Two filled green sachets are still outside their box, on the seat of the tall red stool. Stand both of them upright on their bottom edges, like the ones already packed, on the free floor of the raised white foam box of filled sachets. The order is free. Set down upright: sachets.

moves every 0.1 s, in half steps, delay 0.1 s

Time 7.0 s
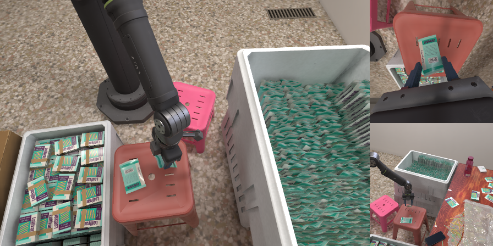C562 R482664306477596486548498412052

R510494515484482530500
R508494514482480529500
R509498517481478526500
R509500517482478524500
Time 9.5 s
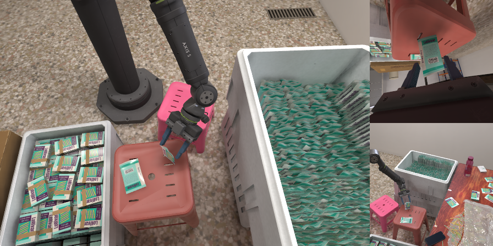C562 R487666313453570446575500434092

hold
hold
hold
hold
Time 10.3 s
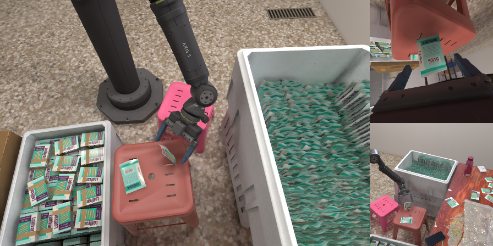C562 R487666313453571447575499433110

R500502500501516487500
R500498500503524483500
R500496500502528480500
R498496499500528479500
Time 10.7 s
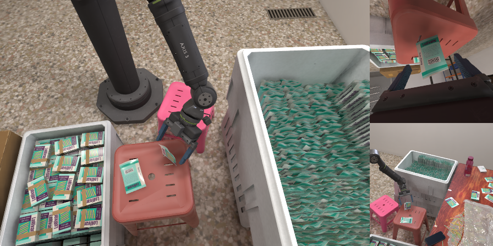C562 R487666313454577455562491422110

R501496498500530479500
R501498498501532478500
R500498500501530478500
R498496499502530480500
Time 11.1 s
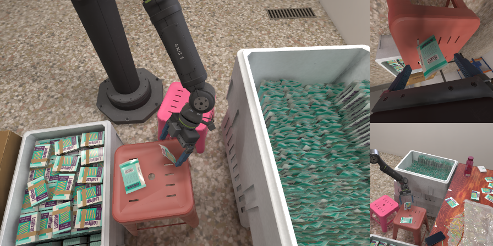C562 R487665313458584465540482410110

R499496497502530480500
R501496498502530480500
R501496498502532480500
R501498498502532480500
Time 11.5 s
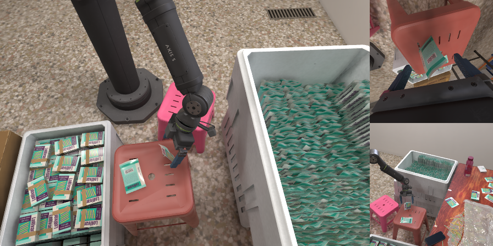C562 R487665312463589474518480404110

R499498497502530480500
R502498497503530481500
R502496497503532481500
R502498497503532481500
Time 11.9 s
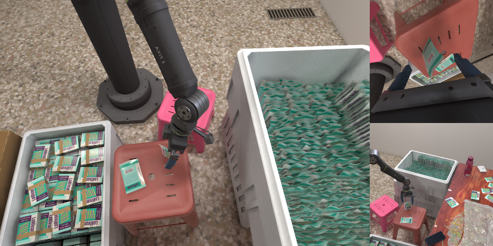C562 R487664312472595484491481402110

R502498497503532481500
R502500497503532481500
R505498496503532481500
R503500495505530482460
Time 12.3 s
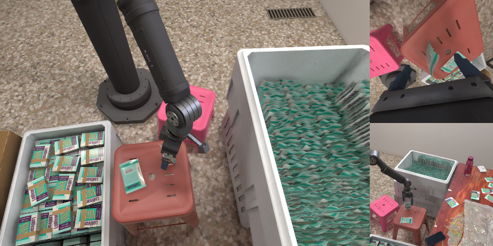C562 R488664311482598492465486407110

R503500495505532482500
R505502496505532482460
R505502496504528484460
R505502496502522488460
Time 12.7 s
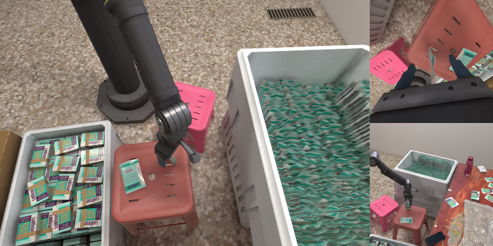C562 R489664310494600498443495418065

R504500497502516492500
R501500498503510495500
hold
hold
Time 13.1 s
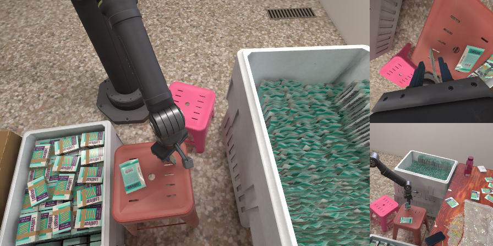C562 R489664309500600500434500425036

hold
R500500500500500500470
hold
hold
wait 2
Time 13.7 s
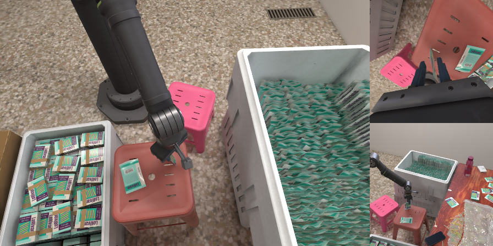C562 R489664309500600500434500425009

hold
R500498500
R500492500
R503480499500498500500
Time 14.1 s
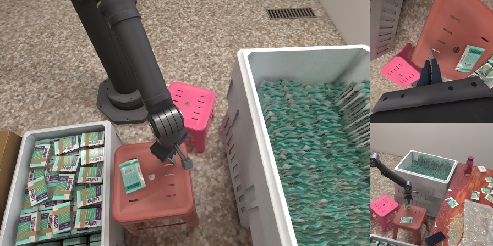C562 R489663309500600500434500424005

R504462500502496501500
R511442501503494502500
R515424502503492502500
R522410505505490503500
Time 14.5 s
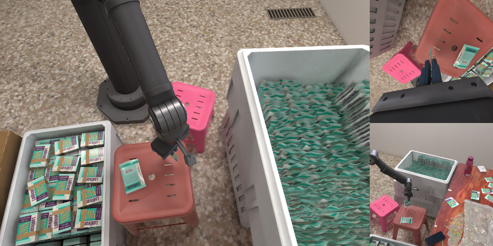C562 R492648310499600502439501421005

R527404508505488503500
R535402510503488502500
R541404513503486502500
R543406517503486502500
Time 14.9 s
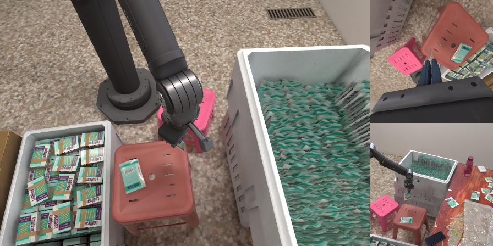C562 R499630312497600504446502416005

R548408520502486501500
R553410520501484498500
R558414523501484498500
R562416525500484500500
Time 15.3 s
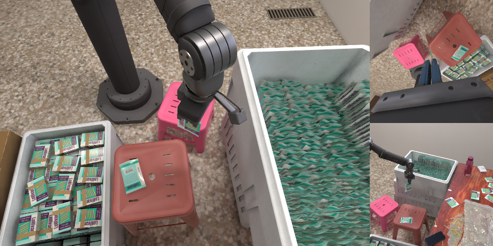C562 R511610316497600504456503410005

R562422528500482500500
R567424528500482500500
R574428532499482497500
R577434534499480497500
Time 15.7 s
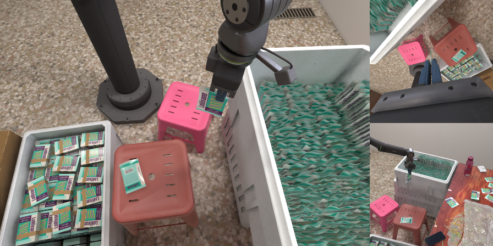C562 R525593323497600503468502405005

R581442536498480499500
R585452536498480499500
R591462539499480497500
R591472541499480497500
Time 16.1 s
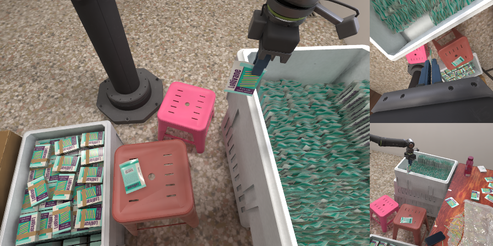C562 R544582331498600502484502401005

R591486541499480497500
R592500540499480497500
R582522534499482497500
R563540526497486496500
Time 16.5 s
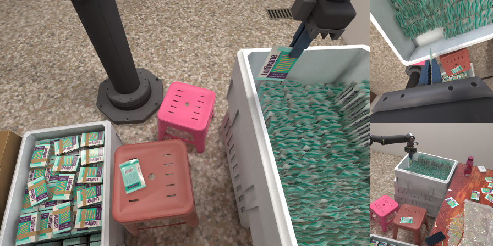C562 R564582339499600501498501400005

R544562515499490497500
R528572504498494499500
R513574498
R503560495
